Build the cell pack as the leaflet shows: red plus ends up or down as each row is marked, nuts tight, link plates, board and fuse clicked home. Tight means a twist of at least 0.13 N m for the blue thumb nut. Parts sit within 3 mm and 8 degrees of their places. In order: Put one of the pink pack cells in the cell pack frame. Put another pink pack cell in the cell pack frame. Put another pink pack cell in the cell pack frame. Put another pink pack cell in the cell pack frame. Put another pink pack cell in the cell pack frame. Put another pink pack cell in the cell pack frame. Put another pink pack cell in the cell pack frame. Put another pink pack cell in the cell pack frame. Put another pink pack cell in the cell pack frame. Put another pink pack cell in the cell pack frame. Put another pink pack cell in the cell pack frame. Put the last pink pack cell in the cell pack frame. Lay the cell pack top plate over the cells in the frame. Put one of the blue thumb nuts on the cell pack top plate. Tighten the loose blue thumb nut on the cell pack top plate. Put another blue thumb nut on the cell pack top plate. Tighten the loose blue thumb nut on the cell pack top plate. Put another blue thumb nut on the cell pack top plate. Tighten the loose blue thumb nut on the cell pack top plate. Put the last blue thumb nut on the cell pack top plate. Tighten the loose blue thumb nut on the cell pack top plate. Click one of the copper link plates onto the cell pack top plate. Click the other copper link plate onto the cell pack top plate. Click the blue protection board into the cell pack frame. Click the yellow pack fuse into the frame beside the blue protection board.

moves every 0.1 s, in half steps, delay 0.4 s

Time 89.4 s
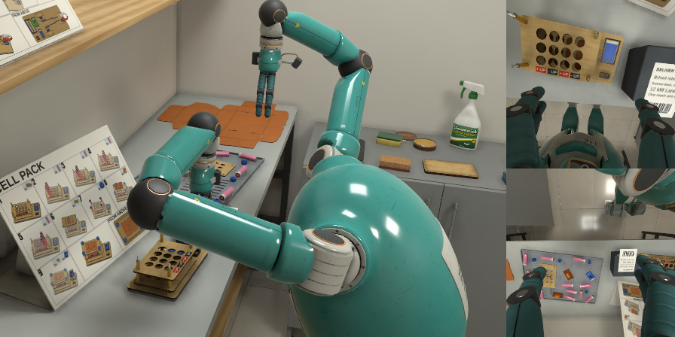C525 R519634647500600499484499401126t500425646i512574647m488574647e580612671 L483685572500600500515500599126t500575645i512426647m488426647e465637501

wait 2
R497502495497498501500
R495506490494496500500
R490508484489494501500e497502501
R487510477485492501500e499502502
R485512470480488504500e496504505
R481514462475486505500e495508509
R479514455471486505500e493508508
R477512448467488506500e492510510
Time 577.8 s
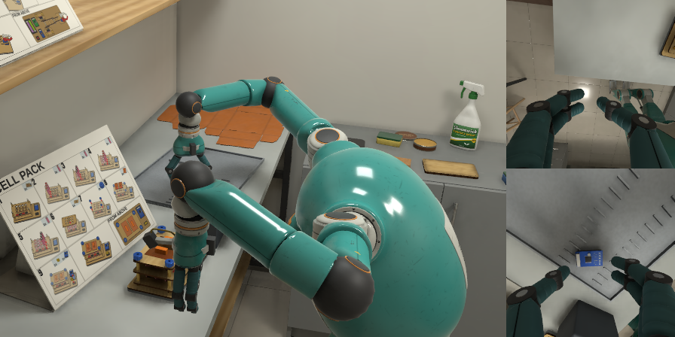C525 R468702658502600501592498539060t500461645i512538647m488538647e525645705 L484675483500600500514500599017t500518645i512483646m488483647e543637441

R498506499
R498514499
R498526499500502500500
R496532499
R498532499
R498526499e500500500
R500518500
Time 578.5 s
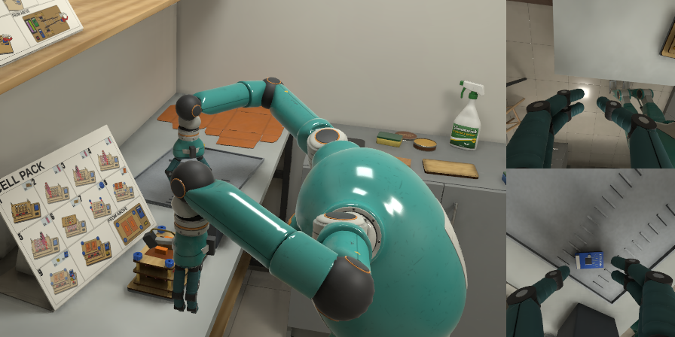C525 R468704658502600501592497539060t500461645i512538647m488538647e525646705 L484675483500600500514500599017t500518645i512483646m488483647e543637441

R500510500
R500506500
hold
hold
hold
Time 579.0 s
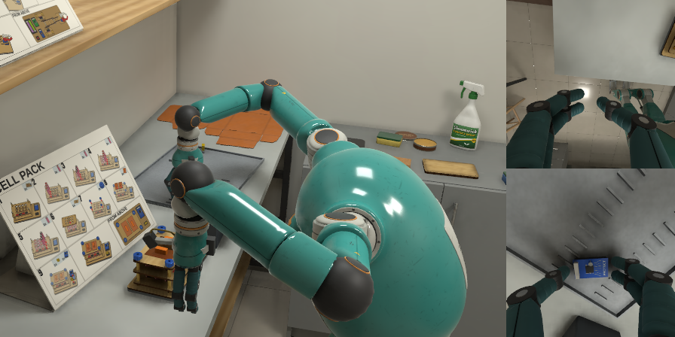C525 R467712658502600501592497538060t500461645i512538647m488538647e524647705 L484675483500600500514500599017t500518645i512483646m488483647e543637441

Rt500508500i500492500m500492500
Rt500512500i500488500m500488500
Rt500512500i500488500m500488500
Rt500501500i500499500m500499500
Rt500506498i500497499m500497499
Rt500512497i500493498m500493498
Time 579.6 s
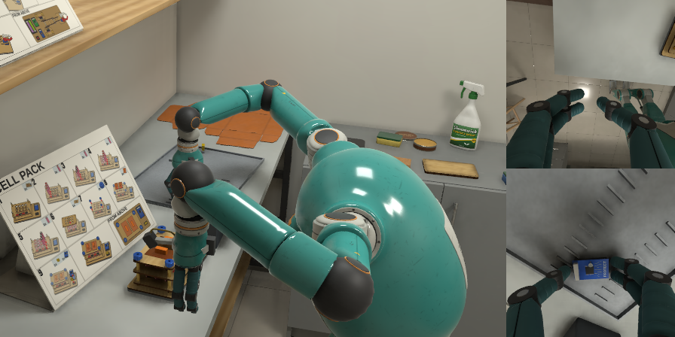C525 R467712658502600501593498538054t500464646i512535647m488535647e524648705 L484675483500600500514500599017t500518645i512483646m488483647e543637441

Rt500514496i500491497m500491497
Rt500515496i500488497m500489497
Rt500514497i500489498
Rm500489498
hold
R500496500
R500486500
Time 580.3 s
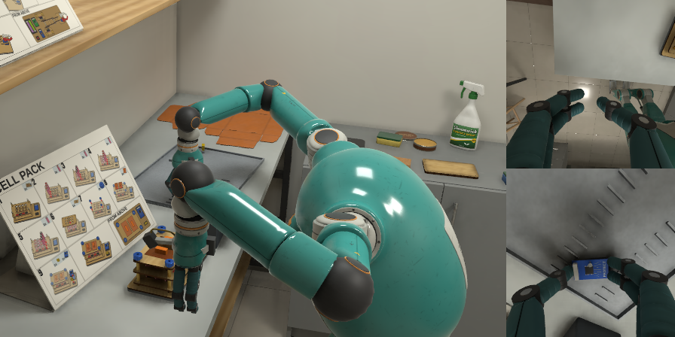C525 R467712658502600501593498538047t500468645i512531646m488532646e524648705 L484675483500600500514500599017t500518645i512483646m488483647e543637441

R501466492500504500500
R500444481500508500500
R499424464500512500500
R498414447500518500500
R499416430501522498500
R501428418501524498500e451470457
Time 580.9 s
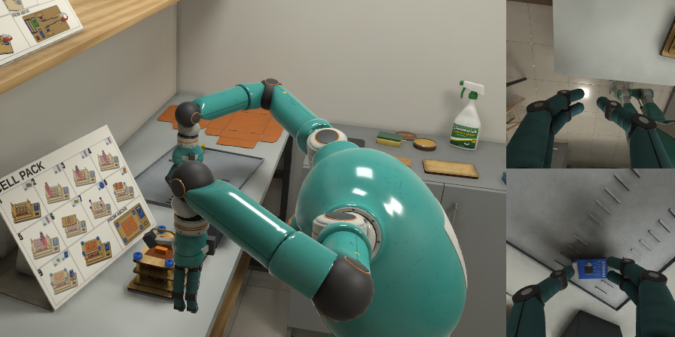C525 R467707657502600501593498536046t500468645i512531646m488531646e524647705 L484675483500600500514500599017t500518645i512483646m488483647e543637441

R501448408500526500500
R500472397500526500500
R499490388498524499500
R498498382498524499500e440486426
R499500380498524499500e443482416
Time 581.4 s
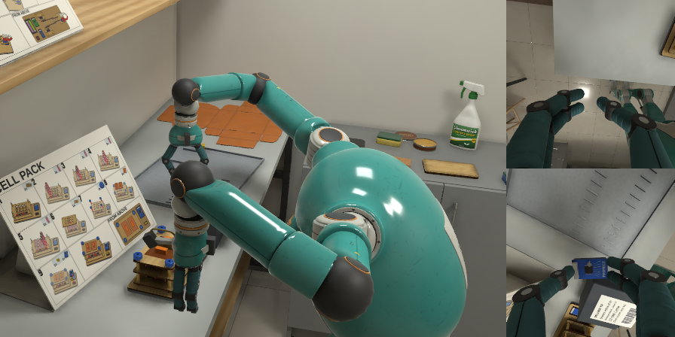C525 R467686639502600501598498518046t500468645i512531646m488531646e514640697 L484675483500600500514500599017t500518645i512483646m488483647e543637441

R498500382500524500500
R499510388498526499500
R498526403498526499500
R496546427499524502500
R495570452499520502500e480526466
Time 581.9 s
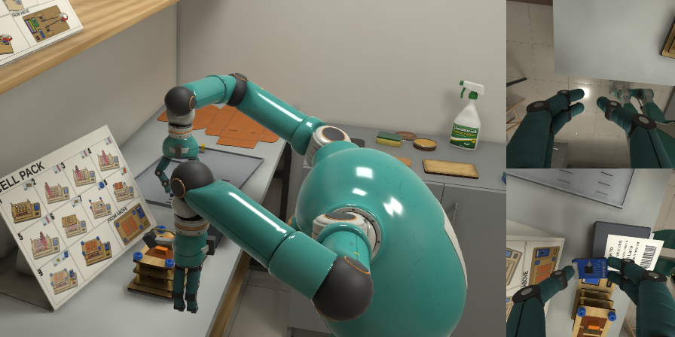C525 R466684608503600500600497495046t500468645i512531646m488531646e498636677 L484675483500600500514500599017t500518645i512483646m488483647e543637441

R495578475498514499500e486530485
R497568489498508499500
R499550496
R500532500
R500516500
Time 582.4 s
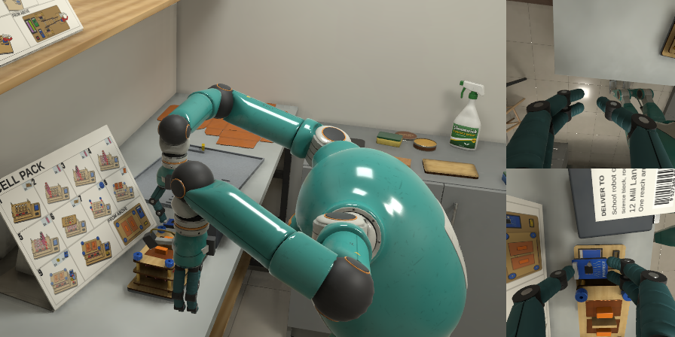C525 R465696588503600500596497473046t500468645i512531646m488531646e488639659 L484675482500600500514500599017t500518645i512483646m488483647e543637441

hold
R500500500500502500500
hold
hold
hold
